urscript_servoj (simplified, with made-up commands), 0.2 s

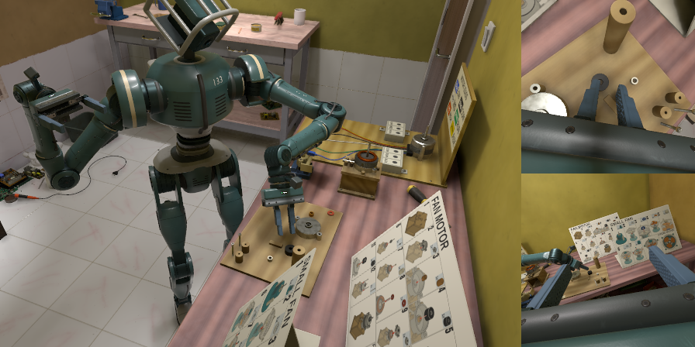R joints 1 43 76 138 -69 86 -1, 282 -352 380, 85 53 -7, 53 -85 -2, 110. L joints 78 33 -86 101 -131 70 61, 565 86 78, 57 -13 -81, -21 -98 1, 24. Torso joints 472. Base. Camera 1212 -329 804, -73 37 -57, 44 90 3
right: servoj([0.0244, 0.7556, 1.3199, 2.4171, -1.1985, 1.4966, -0.0169])
right: rq_move(0)
left: servoj([1.3568, 0.5822, -1.4993, 1.7661, -2.2871, 1.2168, 1.0713])
left: rq_move(199)
set_torso([0.472])
set_base([0.000, 0.000, 0.0000])

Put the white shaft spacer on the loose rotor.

right: servoj([0.0249, 0.7554, 1.3201, 2.4175, -1.1977, 1.4967, -0.0169])
left: servoj([1.3434, 0.4643, -1.5047, 1.6239, -2.2734, 1.1499, 0.9753])
